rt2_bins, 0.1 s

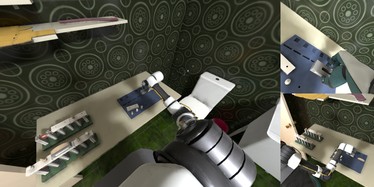R 512 -480 171, 0 1 -100, 100 -8 0, 16, tips 15 25 124, 15 66 125, 7 45 63, -10 42 56, -22 41 51. Base. Head -38 46. Camera 53 -66 764, 55 -42 -72, -62 -79 -1

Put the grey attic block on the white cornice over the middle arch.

0 128 129 129 128 128 128 254 128 128 128 128 128 128 128 128 128 128 128 128 128 128 128 128 144 134 128 128
